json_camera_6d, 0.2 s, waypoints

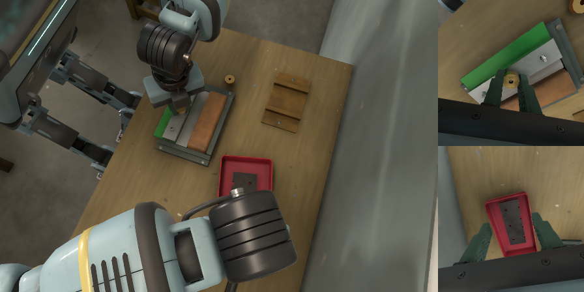R 32 157 479, 1 34 94, -99 -9 4, 63. L -89 -89 686, 0 35 94, 93 -35 13, 22. Base. Camera 663, 0 -34 -94
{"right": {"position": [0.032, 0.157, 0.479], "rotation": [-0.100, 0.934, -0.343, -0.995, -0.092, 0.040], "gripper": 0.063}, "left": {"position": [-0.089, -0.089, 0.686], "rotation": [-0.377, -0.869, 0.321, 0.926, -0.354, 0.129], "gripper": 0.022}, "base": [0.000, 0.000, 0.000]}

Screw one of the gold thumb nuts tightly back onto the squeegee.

{"right": {"position": [0.033, 0.157, 0.479], "rotation": [-0.100, 0.934, -0.343, -0.995, -0.092, 0.040], "gripper": 0.063}, "left": {"position": [-0.089, -0.089, 0.686], "rotation": [0.074, -0.936, 0.345, 0.997, 0.074, -0.015], "gripper": 0.000}, "base": [0.000, 0.000, 0.000]}
